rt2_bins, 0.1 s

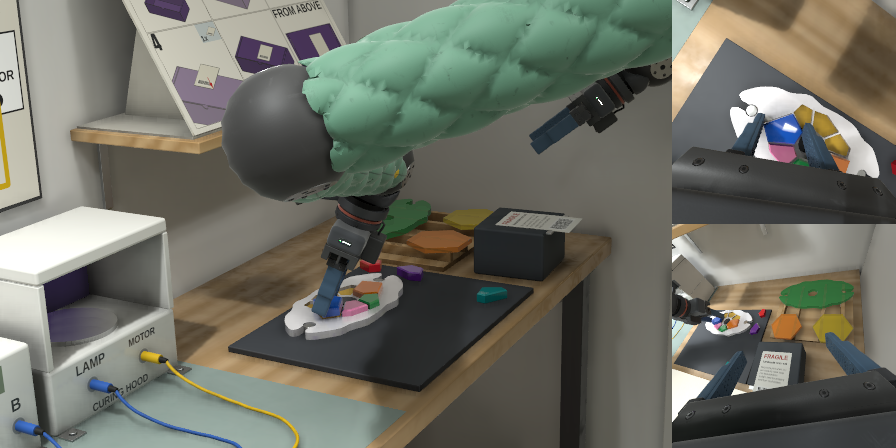R 497 -381 188, 77 23 -59, 21 -97 -11, 110. L 717 -18 40, 38 6 -92, 16 -99 0, 53. Camera 175 1313 578, 35 -89 -29, -93 -35 -4

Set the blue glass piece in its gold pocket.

0 128 128 128 128 128 128 0 128 128 126 128 128 128 155
